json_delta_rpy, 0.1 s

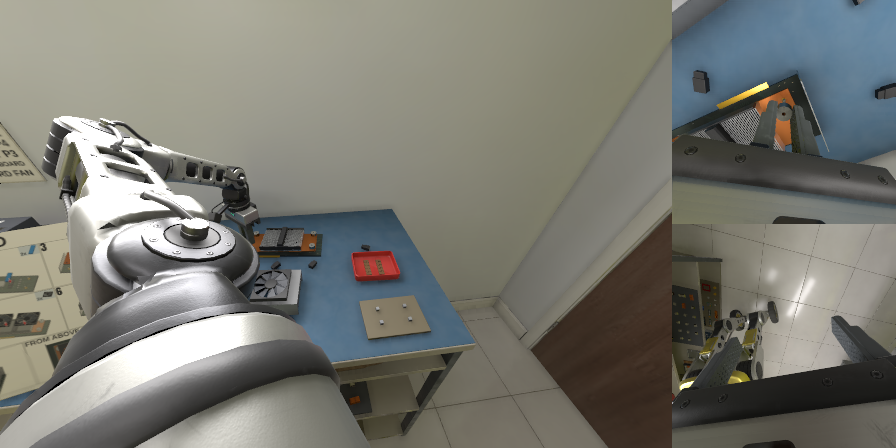R 280 -356 1143, 0 0 -100, 0 -100 0, 110. L 152 689 906, 0 0 -100, -34 94 0, 18. Base. Head 57 36. Camera 87 74 1360, 44 68 -58, 84 -54 0

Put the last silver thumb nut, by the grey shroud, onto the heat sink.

{"left": {"position": {"x": 0.3, "y": 0.2, "z": -0.5}, "rotation": {"roll": 0.0, "pitch": 0.0, "yaw": 0.4}, "grip": 0.00}}
